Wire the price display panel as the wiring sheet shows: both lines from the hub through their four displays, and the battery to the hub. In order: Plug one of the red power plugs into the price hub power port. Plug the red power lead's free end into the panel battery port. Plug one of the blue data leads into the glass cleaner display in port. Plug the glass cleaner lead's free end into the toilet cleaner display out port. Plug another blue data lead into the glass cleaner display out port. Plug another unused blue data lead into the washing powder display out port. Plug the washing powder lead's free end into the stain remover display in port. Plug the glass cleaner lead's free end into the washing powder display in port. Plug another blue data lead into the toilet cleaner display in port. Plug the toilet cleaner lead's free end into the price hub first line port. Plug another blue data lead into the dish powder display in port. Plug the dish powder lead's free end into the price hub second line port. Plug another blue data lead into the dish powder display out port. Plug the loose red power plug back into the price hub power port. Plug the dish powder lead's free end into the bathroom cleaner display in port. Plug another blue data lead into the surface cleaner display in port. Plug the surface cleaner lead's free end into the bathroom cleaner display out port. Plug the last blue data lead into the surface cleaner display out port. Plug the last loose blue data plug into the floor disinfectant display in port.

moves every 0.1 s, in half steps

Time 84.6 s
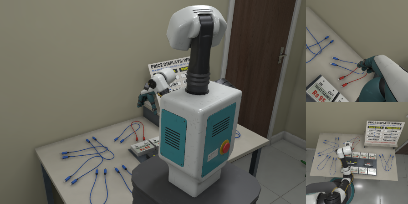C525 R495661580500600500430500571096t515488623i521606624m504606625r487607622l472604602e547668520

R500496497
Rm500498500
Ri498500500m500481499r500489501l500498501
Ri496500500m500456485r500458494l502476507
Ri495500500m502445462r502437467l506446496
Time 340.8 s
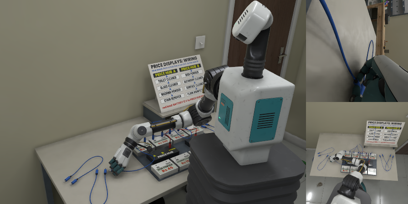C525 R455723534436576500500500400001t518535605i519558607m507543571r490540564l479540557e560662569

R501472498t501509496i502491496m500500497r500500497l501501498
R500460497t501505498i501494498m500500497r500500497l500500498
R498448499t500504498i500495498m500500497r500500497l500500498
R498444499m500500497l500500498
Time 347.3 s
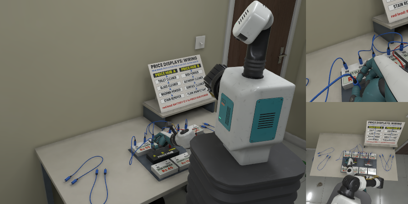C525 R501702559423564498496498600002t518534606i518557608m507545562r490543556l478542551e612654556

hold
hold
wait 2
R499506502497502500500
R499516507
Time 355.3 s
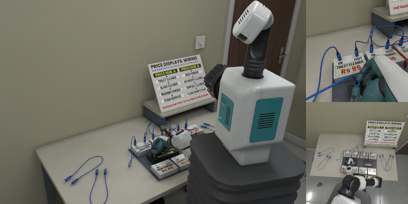C525 R501712561434575497497501600002t518533606i519557607m507544572r490540564l479539558e608658555

Rm500500497r500500497l501500497
Rt501511495i502489494m500500497r500500497
Ri502488494m500500497r500500497l500500498
Rm500500497r500500497l500500498
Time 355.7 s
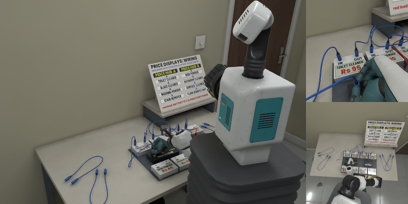C525 R501712561434575497497501600002t517534606i518557608m507544569r490540561l479539555e608658555

hold
R500500497502500501500t502518489i504483488m500500497r500501498l500501498
R502502497504500501500t504525483i506477481m500500497r499501498
R504508495i506476481l500501498
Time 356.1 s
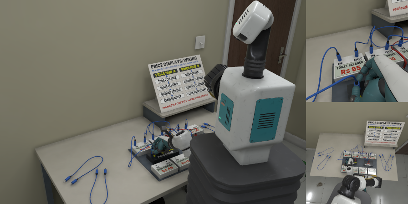C525 R501712561433574498497499600001t518534606i519557608m507544564r490541558l479540553e609658555

R502516497t504526482i506475480m500501498r500501498
R502524497l500501499
R500526497r500501499l500501499
R502528497
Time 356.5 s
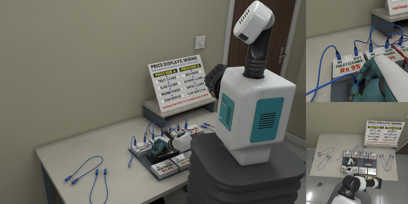C525 R502714561432574499496499600002t521535606i519557607m507545563r490542557l478542551e609658554

hold
R500522497500500497500i506475482r500501499
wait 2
R497518498
R498514499
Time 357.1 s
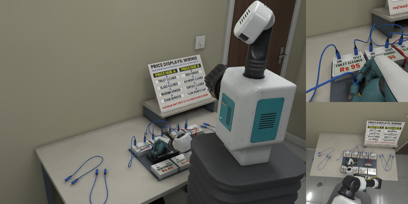C525 R502714561433574499496498600001t522535605i518558607m507545563r490543556l478542551e609659553

R498506499
R498498499
R496494499
R496494499
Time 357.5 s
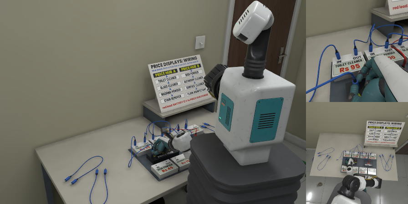C525 R502714561433575498496499600001t522535606i518557608m507545563r490543556l478542551e609658554

hold
Rt499514492i503486491
Rt500500499i500500499
Rt500498500i500502500
Rt500496500i499505499
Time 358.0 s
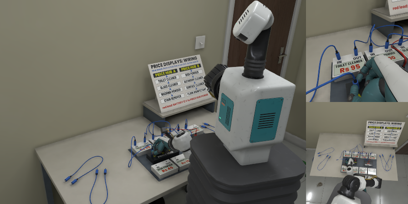C525 R502713561433574498496499600002t522534606i518558609m507545563r490543556l478542551e609658554

Rt499493500i499508499m500499503r500499502l500499501
Rt497494501m500500506r500497503l501497503
Rt497499500i500503500m500500506r500498506l501498505
Rm499500506r500499504
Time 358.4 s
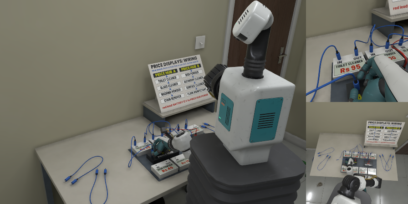C525 R502713561433574498496499600012t519527607i517565608m507544568r490540559l479539554e609658554

R504492498t499502500i500499500m499499505r500500503l500500502
R510484497t499501500m500499504r500500502l500500502
R517474498m500500502r500500502
R527464498r500500502l500500502
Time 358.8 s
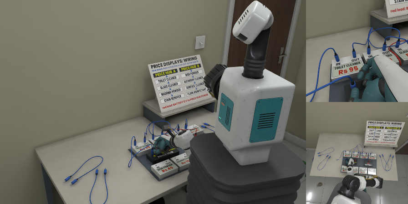C525 R504710561433574498496499600009t518530607i518564608m506543574r490540563l479539557e611656555

R524466499r500500502l500500502
R512480497m500500501r500500502
Rl500500502
hold
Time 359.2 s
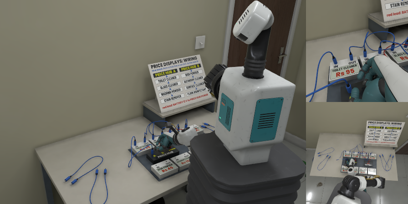C525 R507706561433574498496499600009t518530606i518565608m506543574r490540565l478539559e613652558

hold
R504474498
R508448496502498497500
R502432491504490488500
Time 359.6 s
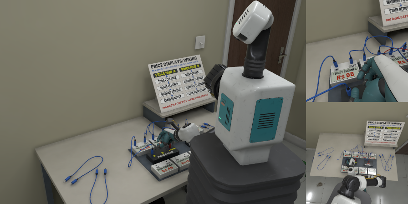C525 R508700561435576498495498600009t518530606i518565608m506543574r490540566l478539560e614649561

R488434486509482479500
R474454485514476476500
R464478487515476474500
R459494491517476475500
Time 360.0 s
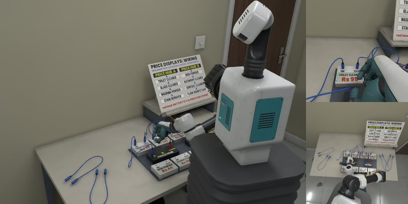C525 R504693559449586496478492597009t518530606i518565608m506543574r490540566l478539560e607647570

R454500494517476475500
R451504497517474475500
R447504499517474478500
R446502501517474478500
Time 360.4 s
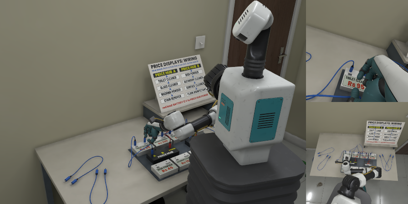C525 R494694559465594499458486590009t518530606i518565608m506543574r490540566l478539560e595652573

R442500503519474476500
R439498506519474476500
R438496507517474478500
R437490509517474478500
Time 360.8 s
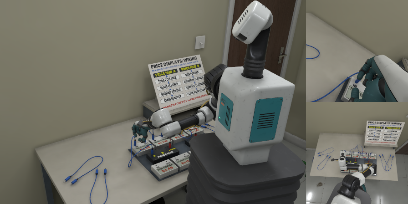C525 R482694561481598506439484578009t518530606i518565608m506543574r490540566l478539560e581656574

R434486509517474478500
R433480511517472478500
R434476512517472478500
R436470513516472480500
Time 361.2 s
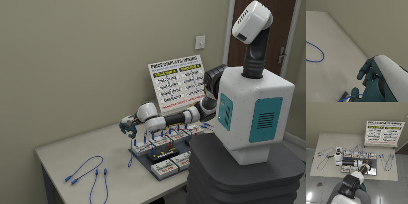C525 R469691565495599515423486562009t518530606i518565608m506543574r490540566l478539560e567659573

R435464515516472480500
R439458516516472480500
R444454517515470481500
R446448516513468480500
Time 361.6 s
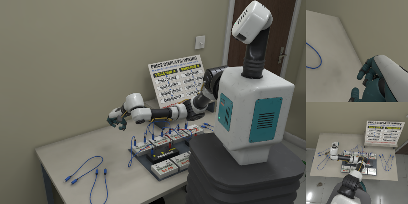C525 R457682569505597526410493543009t518530606i518565608m506543574r490540566l478539560e552658573

R452444516513470480500
R459442513514472483500
R467446512511474486500
R477454510509476489500
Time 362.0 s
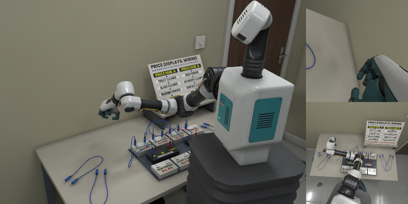C525 R449671573511593535403502524009t518530606i518565608m506543574r490540566l478539560e540654573

R485464506507482491500
R493480502504490495500
R498490499
hold
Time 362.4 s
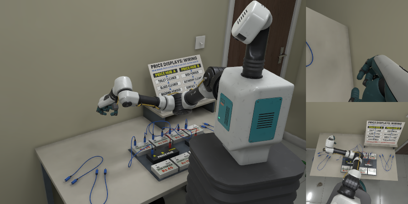C525 R448668574511592538402505518009t518530606i518565608m506543574r490540566l478539560e537651574

R501498496500500500500
hold
hold
B497501504
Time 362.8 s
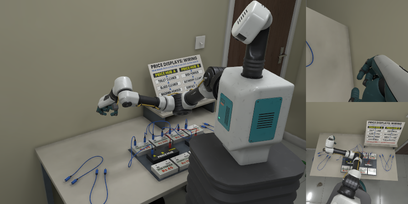C525 R448668574512592538402505518009t518530606i518565608m506543574r490540566l478539560e537651574

R501496498 B488504517
B476507534
B465509549
B457511560
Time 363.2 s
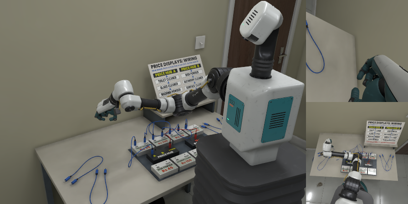C525 R449668558507592539400505507009t518530606i518565608m506543574r490540566l478539560e538650571

B452513566
B453513566
B457511560
B466509548
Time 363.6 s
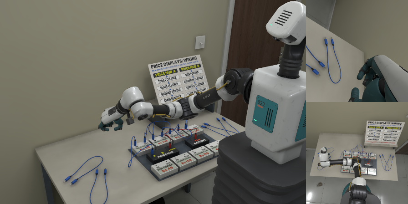C525 R457667534500592540401505488009t518530606i518565608m506543574r490540566l478539560e541651561

B477506534
B490503516
hold
hold
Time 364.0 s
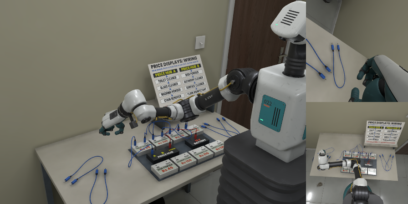C525 R457668528498592540401505484009t518530606i518565608m506543574r490540566l478539560e542651557

hold
hold
hold
hold
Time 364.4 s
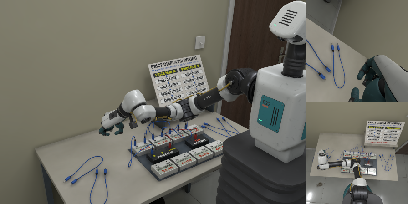C525 R458668528498592540401505484009t518530606i518565608m506543574r490540566l478539560e542651558

hold
hold
R486518502499502502500
R475540506495506503500
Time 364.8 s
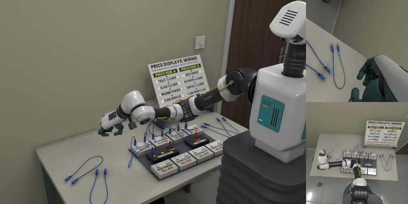C525 R457669528498592539401504484009t518530606i518565608m506543574r490540566l478539560e542652557

R464568510495510503500
R460584512495510506500
R464598510496508505500
R473602509498506503500
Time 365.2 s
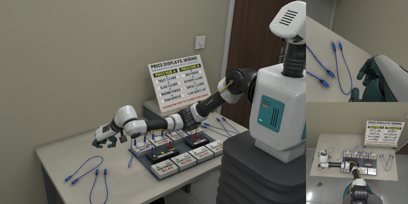C525 R449686531498593536400502491009t518530606i518565608m506543574r490540566l478539560e544659550

R482598504
R489592501500502503500
R496578502
R500558503
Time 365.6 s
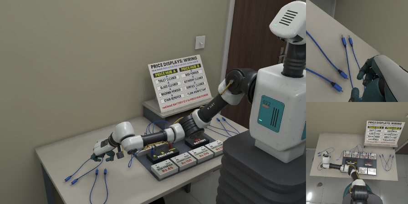C525 R446707531498594535400501493009t518530606i518565608m506543574r490540566l478539560e547664541

R502532501
hold
hold
hold
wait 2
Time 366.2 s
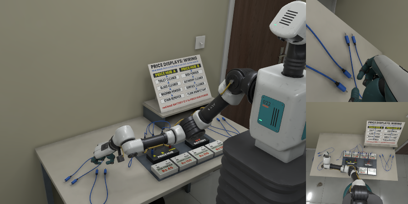C525 R445710532498594535400500493009t518530606i518565608m506543574r490540566l478539560e548665540

R504494501
hold
hold
hold
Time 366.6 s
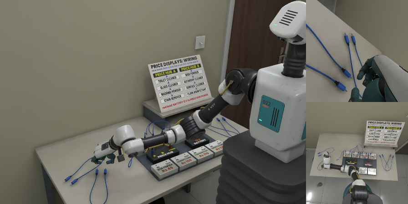C525 R446710532498593535400500493009t518530606i518565608m506543574r490540566l478539560e548665541

R504502498509500502500
R505508497517500501500
R508512496522498502500
R507514498526498503500
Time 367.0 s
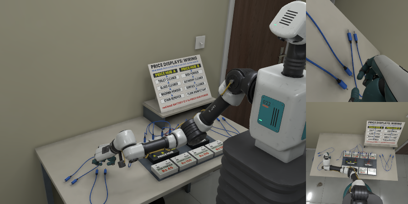C525 R446712532497590544400500492009t518530606i518565608m506543574r490540566l478539560e549667537

R507518498526498503500
R505520497526498503500
R505520497523498503500
R505522497522500502500
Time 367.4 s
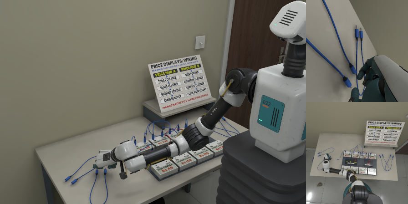C525 R447716532495580559400500491009t518530606i518565608m506543574r490540566l478539560e550670529

R504526498514500501500
R504528498
R503522500
R503514500
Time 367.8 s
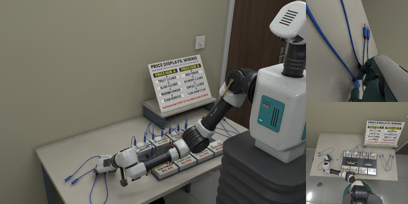C525 R448722532495576564400500491009t518530606i518565608m506543574r490540566l478539560e550671525

R503508500
R501506498
R501504498
hold
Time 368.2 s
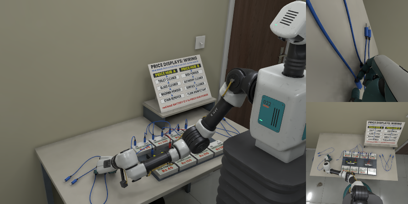C525 R447723532494576564400500491009t517530606i518564607m506543574r490540566l478539560e550671525

hold
Rt501505500i501495500
R503502500
hold
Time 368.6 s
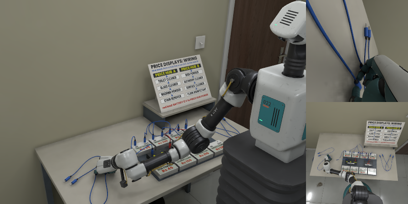C525 R447723532494576564400500491005t517533606i518561607m506543574r490540566l478539560e550671525

Ri500496500
Ri500496500
Rt500502500i500498500
Rt500500499l501500499
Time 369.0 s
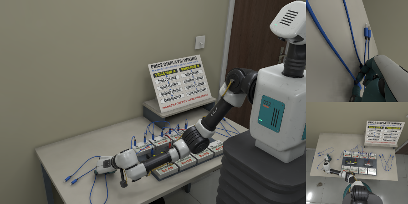C525 R447723532494576564400500491002t517535606i518559607m506543574r490540566l478539560e550671525

Rt501504497i501495497m500500497r500501498l501500497
Rt502508495i502491495r500500497
Rt501509496i502490495m500500497l501500497
Rt501510496i502489496m500500497r500500497l501500497
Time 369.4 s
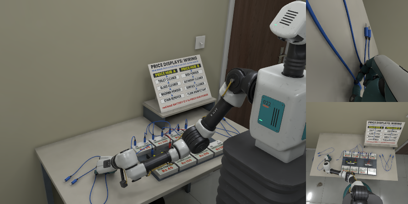C525 R447723532494576564400500491001t518535605i519559607m506543571r491540563l479539556e550671525

R504494498m500500497r500500497
R504486501i502489495m500500497l500500498
R503472500t501511495i502489494m500500497r499500497l500500498
R500458500t501508496i501492495m500500497l500500498
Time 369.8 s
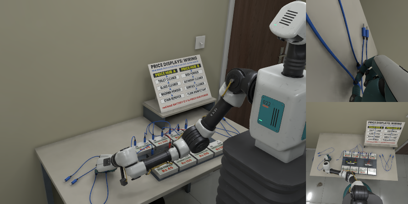C525 R447720532494577564400500491000t518535606i520558608m506543567r490540559l479539554e550671526

R503446500t500504498i499495497m500500497r500501497l500501498
R503444500m500500497r500501498
R503460500m500501498l500501499
Rm500501498r500501499l500501499
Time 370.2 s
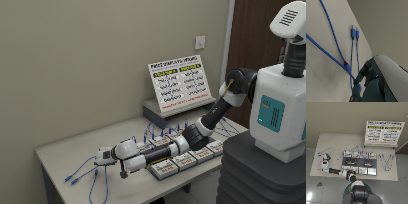C525 R448711533494576564400500491001t518535606i518558608m506544564r490541557l479541552e550670529

hold
hold
R507472498498502503500m500501500r499502499l500501499
R516450500494506508500
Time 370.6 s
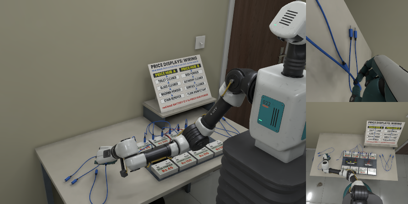C525 R448710532494577564400500492002t518534606i518558608m506545563r490542556l478541551e550670529

R533442503487514513500
R549450503481520518500
R556462501477522520500t501506498
R554472502477524520500t501507497i501493496
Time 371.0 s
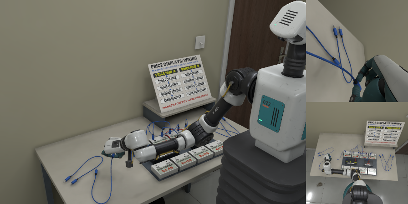C525 R456700533492584554401487504002t518535606i518558608m506545563r490543556l478542550e557671538

R551480500477524520500t501508496
R550486498477522523500t501509496i502491495
R551486497475522521500t501510495i502490494
R550488498477522520500t501511494i502489493
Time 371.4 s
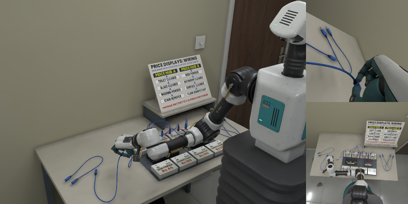C525 R468697532485591539407473526002t518535606i518558608m506545563r490543556l478542550e566671546

R550488498477520520500t501510495i502490494
R550490498474520520500t501509496i502491495
R547488499474520520500t500505498i501494497
R544488499474520520500i501495497
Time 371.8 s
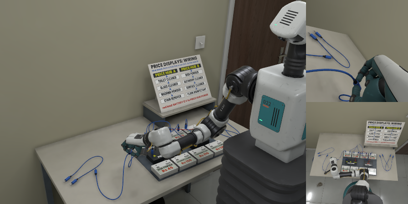C525 R477695532476594525417467544002t518535606i518558608m506545563r490543556l478542550e574669553

R544490499474520520500
R541490499474520520500
R541490499472520519500
R541488499472520519500
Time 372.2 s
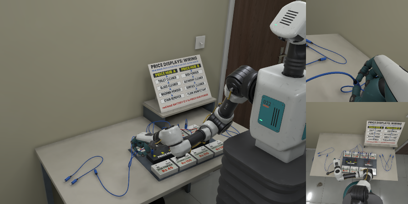C525 R486693531464593510430466562002t518535606i518558608m506545563r490543556l478542550e583667559

R538488500472520519500
R537488501472520519500
R534490502474520517500
R533490503474520517500
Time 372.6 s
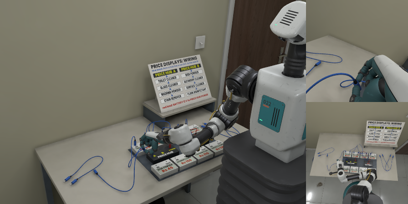C525 R493691532453588498444472578002t517535606i518558608m506545563r490543556l478542550e590664564

R532492505474520520500
R532492505474520520500
R532494505472520519500
R529496505472518519500
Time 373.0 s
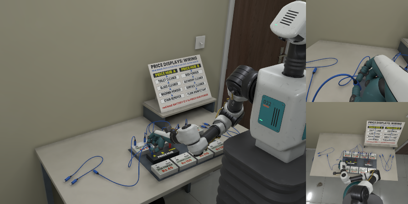C525 R499690533440579490460481590002t517535606i518558608m506545563r490543556l478542550e598661567

R527504508474518520500
R525512510474520520500
R523526513475520519500
R519538512479516517500
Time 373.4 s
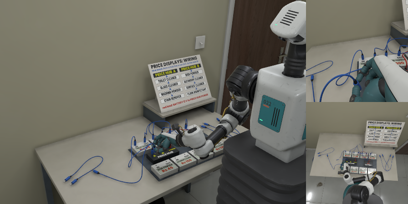C525 R504692536429569486473492596002t517535606i518558608m506545563r490543556l478542550e606658567

R512548507486510512500
R507548501492506507500
R501530498498502503500
R500510497
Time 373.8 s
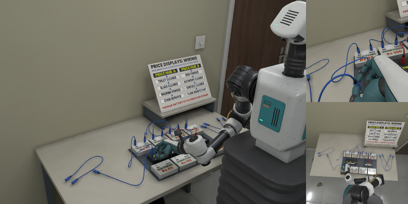C525 R505701537424563485479498598002t517535606i518558608m506545563r490543556l478542550e610660563

hold
hold
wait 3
R498498496
hold
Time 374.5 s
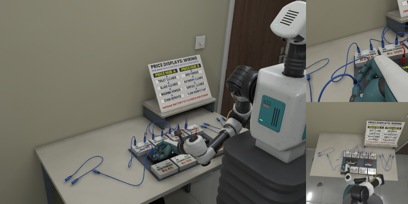C525 R505701537424563485479498598002t517535606i518558608m506545563r490543556l478542550e610660563

hold
hold
R501508498
R504520498499500502500
R504524498
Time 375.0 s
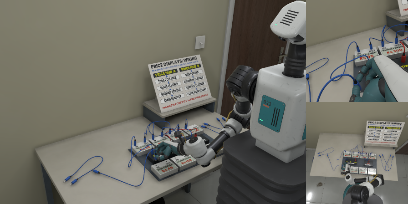C525 R505703537424563485479498598002t517535606i518558608m506545563r490543556l478542550e611660563

R501522498
R500518497
R500514497
R500510497
